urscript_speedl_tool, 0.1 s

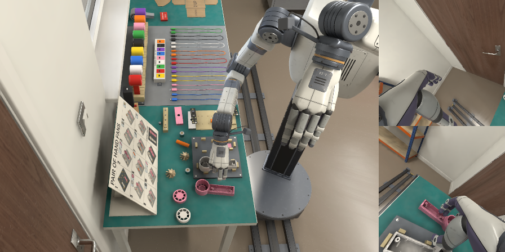R 163 1255 710, -1 100 0, -5 0 -100, 52, tips 15 13 124, 24 80 125, 7 80 125, -10 40 66, -21 39 59. L 243 584 453, 0 100 0, 41 0 91, 96, tips 15 12 123, 21 -106 124, 4 -106 125, -13 -107 122, -28 -104 102. Base. Camera 1342, 2 80 60, 100 -2 0

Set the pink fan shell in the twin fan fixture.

speedl(in_tool([-0.019, 0.134, -0.011, -0.01, 0.01, 0.09]), a=5) # right
rq_move(116) # right
set_thumb([0.000, 0.000, 0.000]) # right
set_index([0.000, 0.000, 0.000]) # right
set_middle([0.000, 0.000, 0.000]) # right
set_ring([0.000, 0.000, 0.000]) # right
set_little([0.000, 0.000, 0.000]) # right
speedl(in_tool([0.000, 0.000, 0.000, 0.00, 0.00, 0.00]), a=5) # left
rq_move(0) # left
set_thumb([0.000, 0.000, 0.000]) # left
set_index([0.000, 0.000, 0.000]) # left
set_middle([0.000, 0.000, 0.000]) # left
set_ring([0.000, 0.000, 0.000]) # left
set_little([0.000, 0.000, 0.000]) # left
set_base([0.000, 0.000, 0.00])
